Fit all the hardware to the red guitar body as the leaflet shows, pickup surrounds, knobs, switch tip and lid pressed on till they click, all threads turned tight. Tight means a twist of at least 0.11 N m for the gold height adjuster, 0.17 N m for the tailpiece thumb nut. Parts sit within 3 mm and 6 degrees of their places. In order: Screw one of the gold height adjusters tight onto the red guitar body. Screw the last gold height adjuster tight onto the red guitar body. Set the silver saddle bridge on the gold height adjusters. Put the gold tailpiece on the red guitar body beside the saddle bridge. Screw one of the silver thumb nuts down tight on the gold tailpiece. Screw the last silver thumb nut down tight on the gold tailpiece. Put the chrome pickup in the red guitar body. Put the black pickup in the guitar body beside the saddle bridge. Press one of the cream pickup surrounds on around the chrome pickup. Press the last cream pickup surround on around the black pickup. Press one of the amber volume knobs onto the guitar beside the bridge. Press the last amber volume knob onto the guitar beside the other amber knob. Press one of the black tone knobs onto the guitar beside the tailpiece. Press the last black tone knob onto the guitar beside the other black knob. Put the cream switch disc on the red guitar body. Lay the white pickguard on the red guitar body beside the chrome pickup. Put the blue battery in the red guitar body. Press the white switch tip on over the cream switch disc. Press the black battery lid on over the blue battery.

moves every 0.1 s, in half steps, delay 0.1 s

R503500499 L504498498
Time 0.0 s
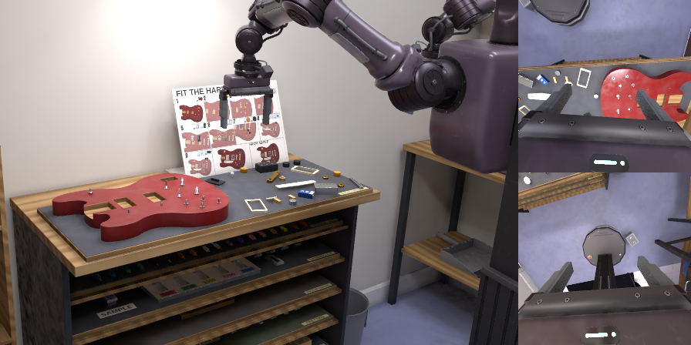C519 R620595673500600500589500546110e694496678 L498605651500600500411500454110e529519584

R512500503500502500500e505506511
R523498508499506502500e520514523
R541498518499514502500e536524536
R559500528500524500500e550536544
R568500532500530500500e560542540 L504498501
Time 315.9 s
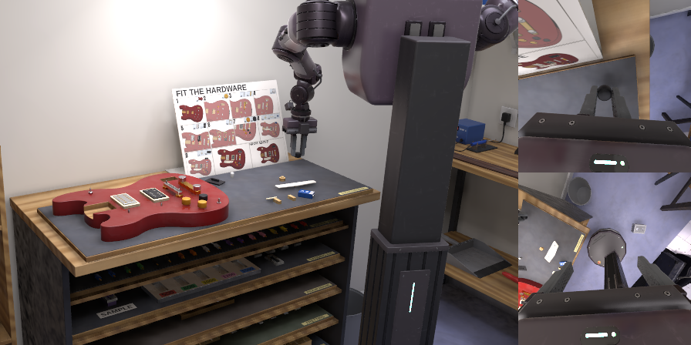C519 R630570727499600500594500467110e701494703 L543659783499600500594501534023e522556719

L470432434e387480464
L459452414e390492452
L452476400e398498440
L448494392
L447500389
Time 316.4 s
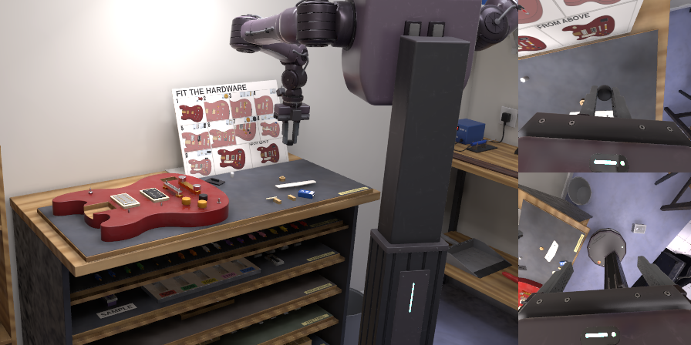C519 R629570727499600500594500467110e701494703 L531648760499600500594500534023e491553704

L449500390
L449500390
L447500389
L449500390
L450500391500498500500
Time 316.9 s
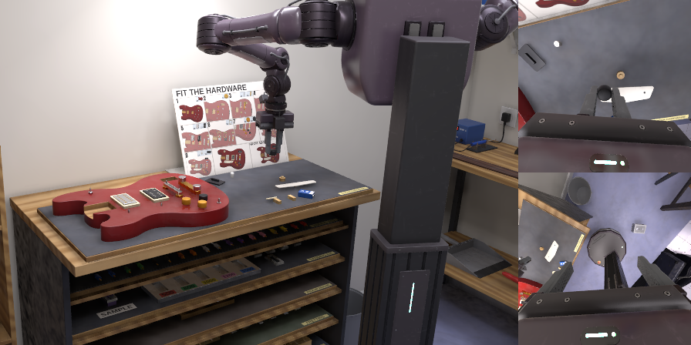C519 R629570727500600500594500467110e701494703 L517648730500600500594500534023e472551679

L448500392
L448500392
L450500391
L451500394
L449500393
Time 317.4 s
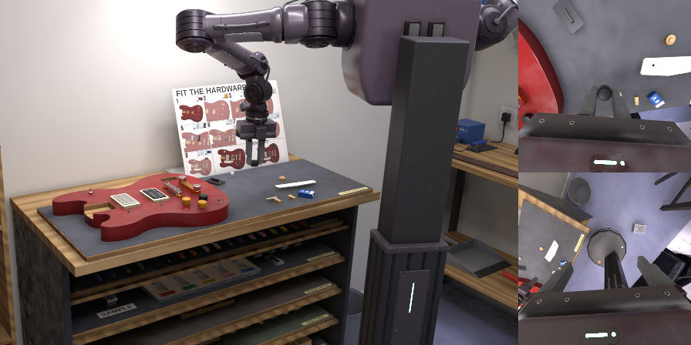C519 R629570727500600500594500467110e701494703 L501648698500600500594500535023e464544648

L450498391
L449498393
L449500393e532456389
L451500394e541454400
L457506403e541456422
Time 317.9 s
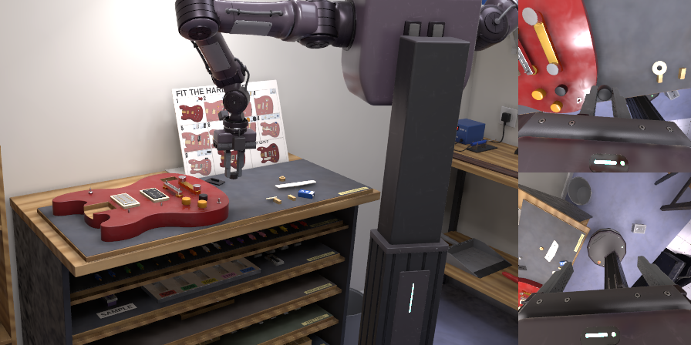C519 R629570727500600500594500467110e701494703 L488649671500600500594500535023e471531616

L460516413e533466448
L472526442
L487530472
L498520489
L501506496
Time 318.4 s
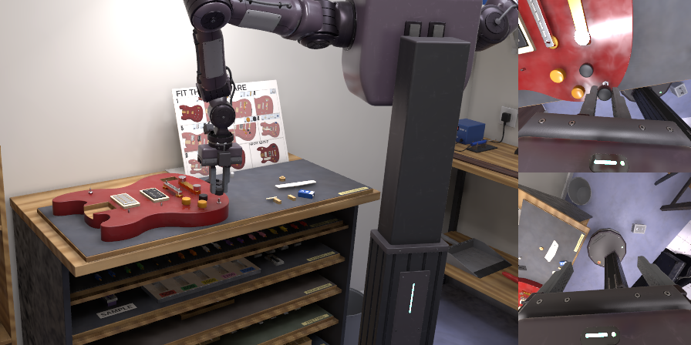C519 R629570727500600500594500467110e701494703 L481655658500600500594500535023e475527611

L502500497
hold
hold
hold
L502498501
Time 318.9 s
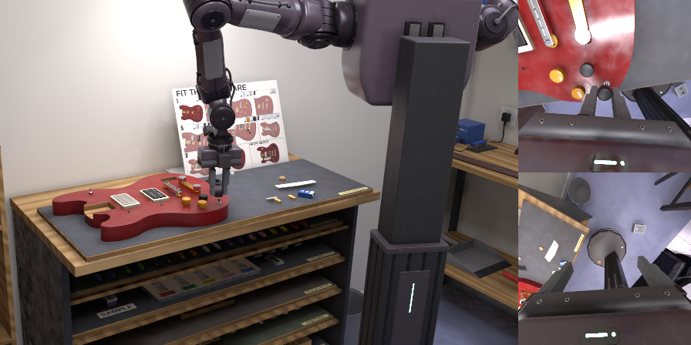C519 R629570727500600500594500467110e701494703 L482655658500600500594500535023e475527611

L504500505
L506500506
hold
hold
hold
L501504498
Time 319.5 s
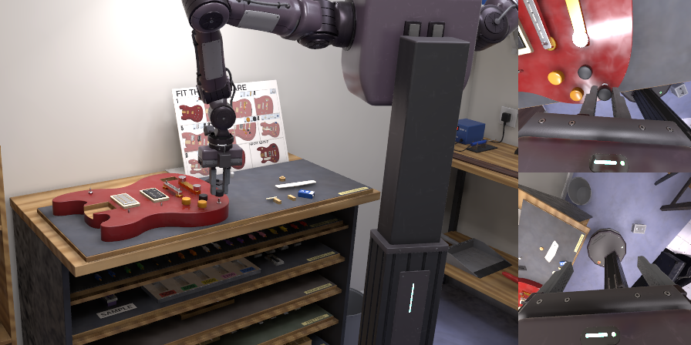C519 R629570727500600500594500467110e701494703 L482655659500600500594500535023e474527611

L502510501
hold
hold
hold
hold
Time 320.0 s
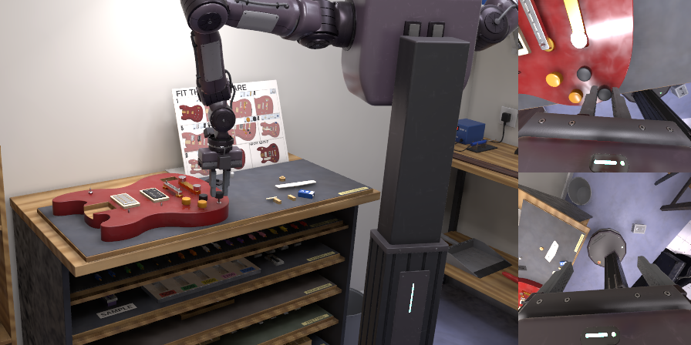C519 R629570727500600500594500467110e701494703 L482657659500600500594500535023e473528613

hold
L501502498499500497500
L502504497
L501506498
L503508499
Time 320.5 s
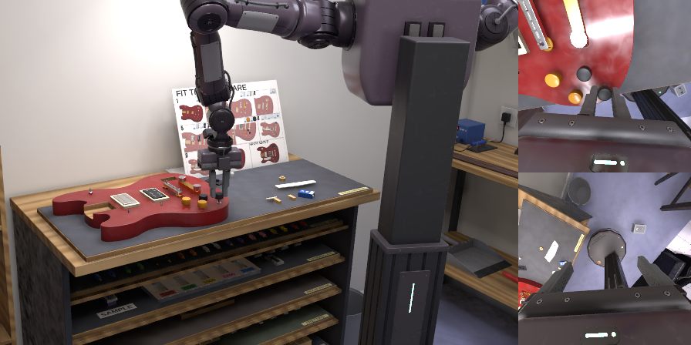C519 R629570727500600500594500467110e701494703 L482658659501600500594499535023e473529613

L504508498
L502510497
L501510498
L501508498
hold
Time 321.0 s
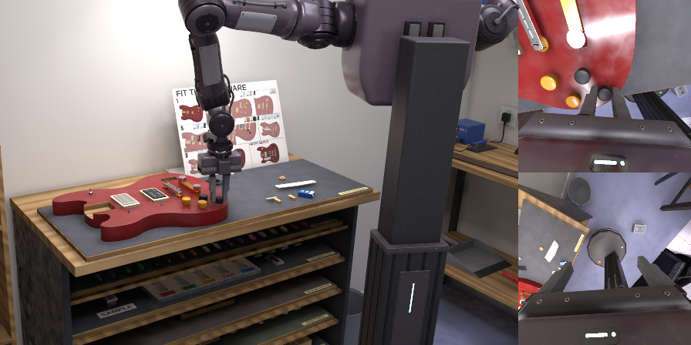C519 R629570727500600500594500467110e701494703 L482660659501600500594499535023e472530615

L501498498
hold
hold
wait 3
L501504498
L501508498
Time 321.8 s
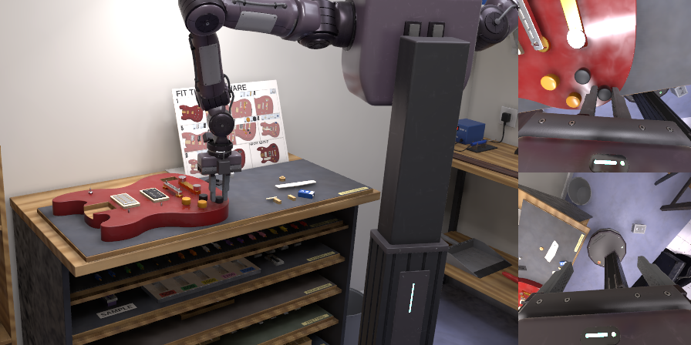C519 R629570727500600500594500467110e701494703 L482660659501600500594499535023e472530615

L501512498
L501514498
L501514498
L501512498500500500500
L501508498
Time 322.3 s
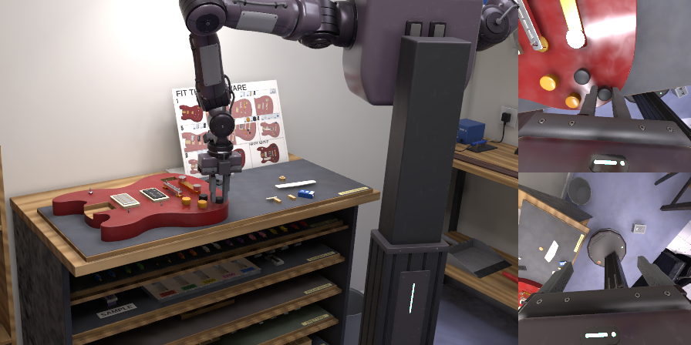C519 R630570727499600500594500467110e701494704 L482661659500600500594500535023e471530616

L501504498
L501500498
L501496498
hold
hold
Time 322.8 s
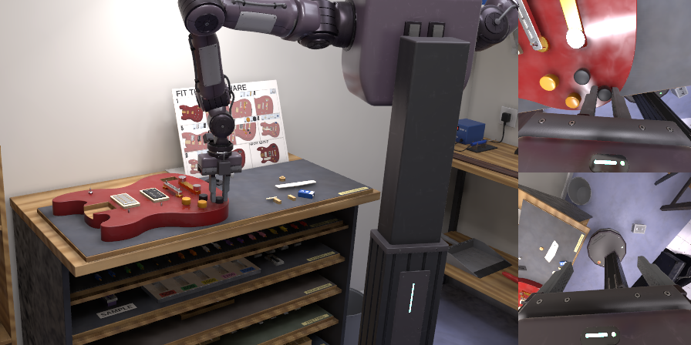C519 R629570727500600500594500467110e701494703 L482660659501600500594500535023e472530616

hold
L503498499
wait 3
L504498498500500500510
L502498497500500500509
hold
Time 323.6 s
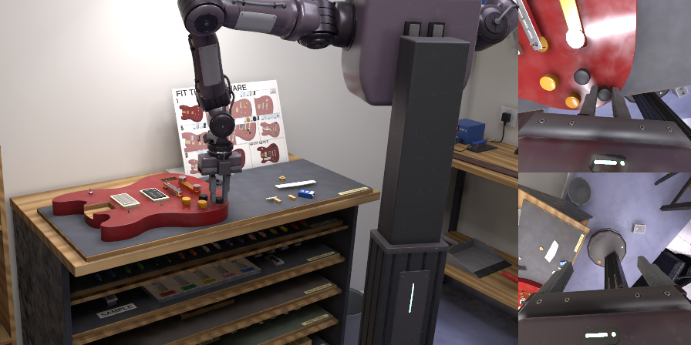C519 R629570727500600500594500467110e701494703 L482660659500600500594500535030e471530616

hold
L503498499
hold
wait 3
L501484498
L503468502502498501512
